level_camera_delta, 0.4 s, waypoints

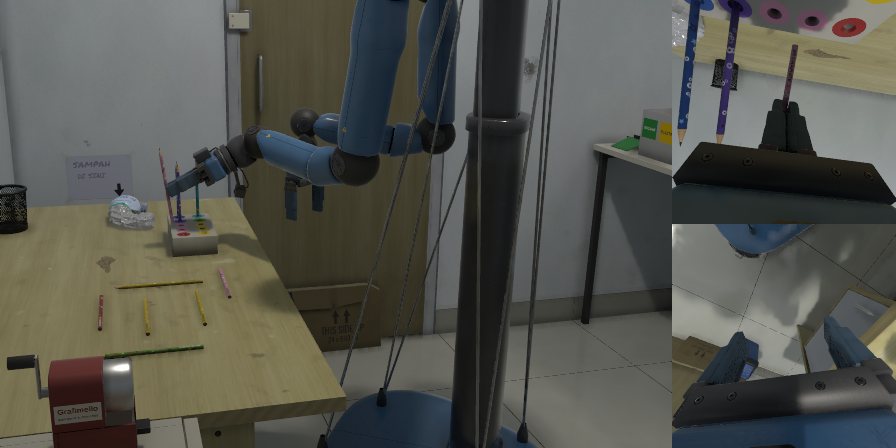R -71 535 1923, 0 100 0, -60 0 -80, 94. L -365 436 1735, -87 46 -21, 23 -1 -97, 6. Base. Camera 576, 0 28 96, 100 -1 0

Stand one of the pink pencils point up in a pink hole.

R500500500 L522507531498503514494 B500500500
